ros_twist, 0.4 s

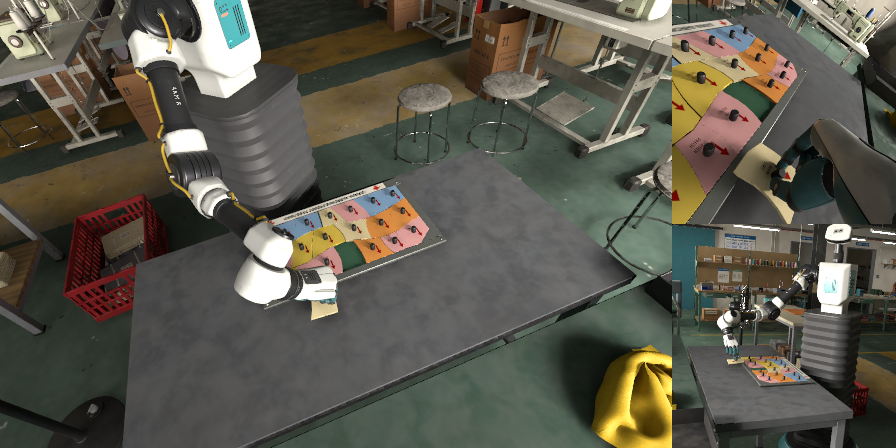R 482 -373 45, -9 8 -99, 57 82 1, 1, tips 15 34 124, 16 58 126, 7 43 69, -10 40 61, -21 39 55. Base. Camera 808 -686 737, -43 55 -72, 86 50 -13

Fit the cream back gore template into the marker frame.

twist: {linear: {x: -0.006, y: 0.074, z: 0.059}, angular: {x: -0.16, y: -0.20, z: 0.04}}
gripper: {position: 0.000}
thumb: {thumb_x: 0.000, thumb_y: 0.000, thumb_z: 0.000}
index: {index_x: 0.000, index_y: 0.000, index_z: 0.000}
middle: {middle_x: 0.000, middle_y: 0.003, middle_z: -0.004}
ring: {ring_x: -0.002, ring_y: 0.003, ring_z: -0.001}
little: {little_x: -0.001, little_y: 0.003, little_z: -0.003}
cmd_vel: {linear: {x: 0.000, y: 0.000}, angular: {z: 0.000}}
